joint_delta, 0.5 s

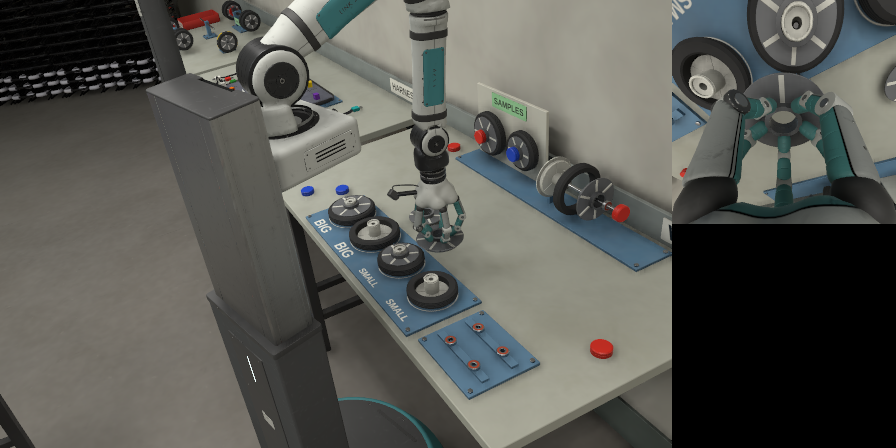R joints 16 56 129 6 -5 -15, 367 -89 106, 0 -1 -100, 99 -12 0, 40, tips 0 -28 146, 26 -8 147, 16 23 146, -17 23 146, -28 -9 146. Torso joints 932. Base. Camera -506 -1010 957, 46 72 -53, 77 -61 -17

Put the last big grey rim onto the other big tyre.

R289502535439464792485t500511495i482506491m492485492r510487493l517505492
